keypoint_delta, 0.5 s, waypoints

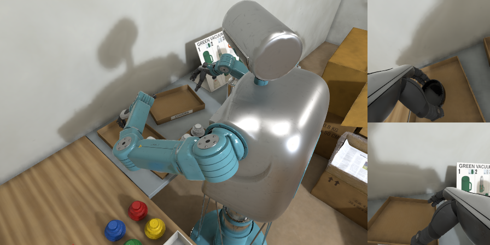R 48 773 1080, -54 83 -14, -18 6 98, 89, tips 15 -5 124, 21 99 125, 4 99 125. L -249 852 850, 8 99 7, 95 -5 -29, 69, tips 15 -5 124, 21 -89 126, 4 -89 125. Base. Camera 1796, -1 70 72, 100 1 0

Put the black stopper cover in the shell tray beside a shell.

R504504506505513512512502523t500500500i500500500m500500500 L491532503471506497500496494t500483499i499509500m500507499 B500500500
